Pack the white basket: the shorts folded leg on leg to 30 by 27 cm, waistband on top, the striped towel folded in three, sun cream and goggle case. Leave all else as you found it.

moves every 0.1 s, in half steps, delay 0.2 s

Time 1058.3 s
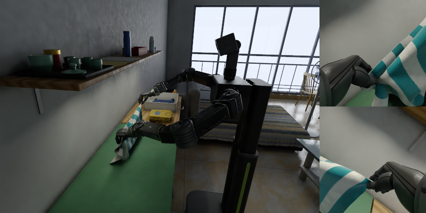C521 R468622576462591487408462507000t513534605i518545606m504541605r489538602l476540592e566569620 L447645477467592522589538476000t512470605i518458605m503459607r490462603l477460592e528591406

R565558489504500505500 L545540493499502506500
R564558491502502503500 L543538494
R561560490502502503500 L541536493498502504500
R561562490502502503500 L541536493500502503500
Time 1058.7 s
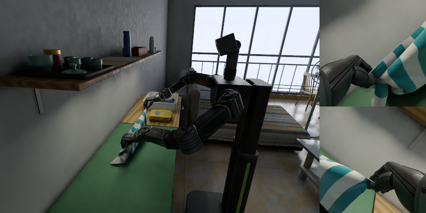C521 R477631574459591489409460506000t513534605i518545606m504541605r489538602l476540592e572575623 L454651476465591522588540475000t512470605i518458605m503459607r490462603l477460592e532595403

R558562490502500503500 L538534493498502504500
R558564490502500503500e518530504 L538534493499502506500
R558564490502500503500 L538534493
R558564490502502503500 L538534493501502504500
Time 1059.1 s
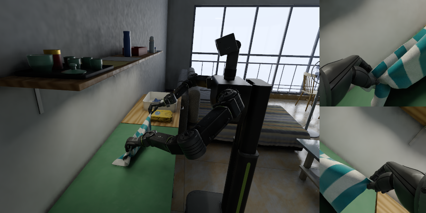C521 R486641573458590491409458506000t513534605i518545606m504541605r489538602l476540592e576582624 L460657475463590522587542473000t512470605i518458605m503459607r490462603l477460592e536600401

R558564490504502505500 L536532494500502503500
R558564490 L536532494498502504500
R558566490504502505500 L538532496498502504500
R558564490 L538532493499502506500
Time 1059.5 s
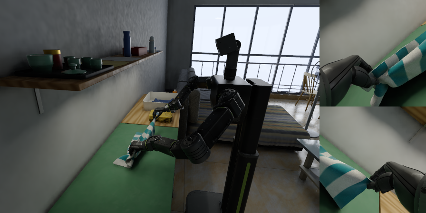C521 R495651572456590493410456506000t513535605i518545606m504541605r489538602l476540592e579587625 L465662474462590522586544473000t512470605i518458605m503459607r490462603l477460592e539603399

R558564490504500505500 L539532495
R561562490504500505500e509534493 L541534493499500506500
R561562490504502505500e507534492 L541534493499500506500
R561562490504502505500e505534491 L541534493499500506500
